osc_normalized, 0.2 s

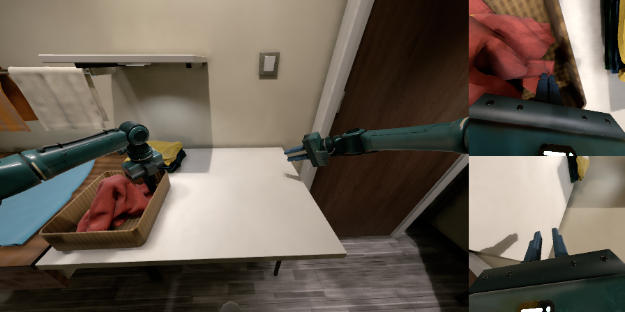R 632 -225 112, 49 70 -52, 21 49 85, 21. L 552 289 36, 2 3 -100, 82 -58 -1, 2. Base. Head -1 31. Camera 119 -2 425, 85 -2 -52, -2 -100 0

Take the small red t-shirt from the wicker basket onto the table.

[0.000, 0.000, 0.000, 0.000, 0.000, 0.000, 0.61, -0.019, 0.012, 0.125, 0.028, -0.015, -0.042, 0.99, 0.000, 0.000, 0.000, 0.000, 0.000]
